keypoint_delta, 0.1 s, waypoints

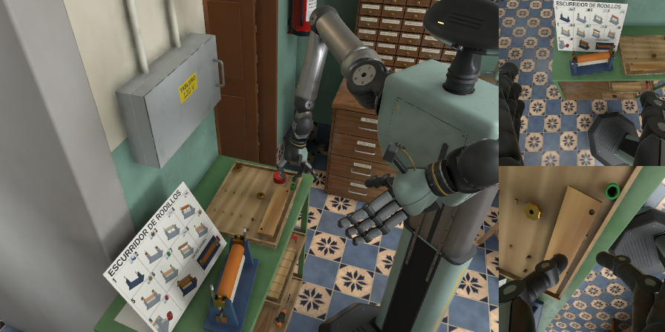R 123 1060 1229, -18 98 -8, 97 19 17, 30, tips 0 -25 145, 23 102 130, 0 23 146, -23 102 129. L 202 574 573, -67 68 31, 43 2 90, 126, tips 0 76 145, 23 -74 147, 0 -74 147, -23 -74 147. Base. Camera 1195, -2 63 77, 100 3 0

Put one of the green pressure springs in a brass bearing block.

R531530553507506524496493575t500500500i500499500m500500500r500500501 L500500501501501500500500500 B500500500
